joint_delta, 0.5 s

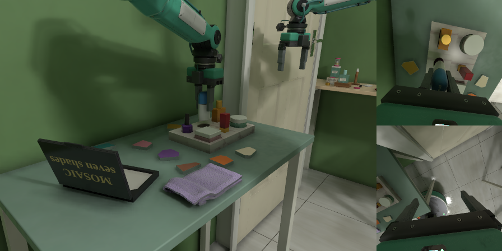R joints 85 48 -101 101 -97 77 -125, 581 -253 195, 0 0 -100, 0 -100 0, 110. L joints 74 32 -101 91 76 -71 -11, 586 137 91, -1 -1 -100, -96 -29 1, 31. Torso joints 704. Camera -117 626 304, 81 -50 -31, -52 -85 1

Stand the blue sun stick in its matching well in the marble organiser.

L487496497488487513502494
